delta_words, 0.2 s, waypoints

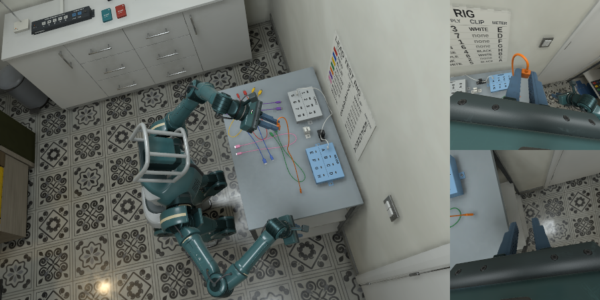R 65 1534 267, 42 90 9, 19 1 -98, 26. L -3 1148 576, 83 51 -20, -22 -4 -98, 15. Base. Camera 1699, -15 91 39, 99 16 0

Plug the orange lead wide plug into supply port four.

R up 1 L left 30 up 70 away 40 tipaway 21 cw 6 tipright 12 close 15 B500500500
